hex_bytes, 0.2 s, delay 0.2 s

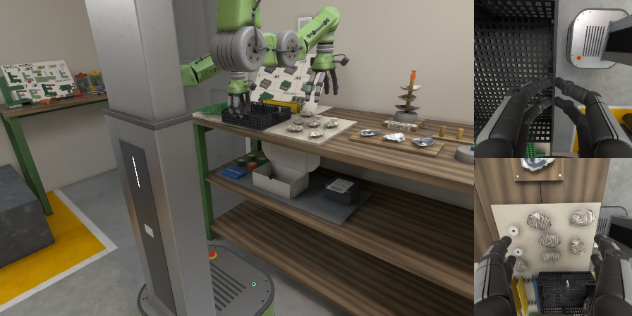R 310 231 1088, 0 100 0, -69 0 -72, 126, tips 18 -74 147, 18 74 147, -18 74 147, -18 -74 147. L -5 317 1190, 0 100 -1, -69 0 -72, 0, tips 18 8 146, 18 -6 146, -18 -6 146, -18 8 146. Base. Camera 1180, -2 40 92, 100 6 0

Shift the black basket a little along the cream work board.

8008008008008008000008008008008008008008008008008008008008077CE800800800800FFF800800800800800800800800800800800800800800800
